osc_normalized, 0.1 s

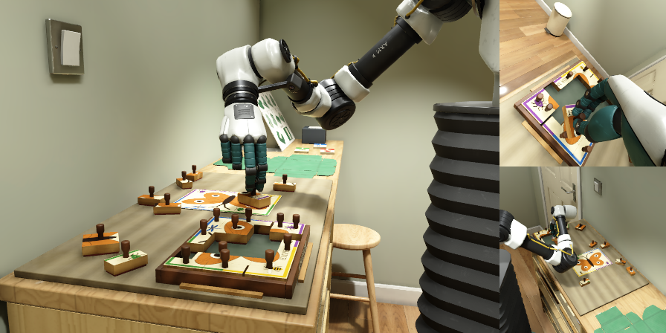R 439 -323 112, -1 3 -100, 67 74 2, 3, tips 15 38 124, 24 54 125, 6 57 125, -10 43 56, -22 42 51. Base. Camera 970 163 277, -72 -67 -19, -68 73 1

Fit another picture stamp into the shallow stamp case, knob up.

[0.016, 0.088, 0.002, -0.003, 0.001, 0.199, 1.00, 0.000, 0.000, 0.000, 0.000, 0.000, 0.000, 0.000, 0.000, 0.000, 0.000, 0.000, 0.000, 0.000, 0.000, 0.000, 0.000, 0.000, 0.000]
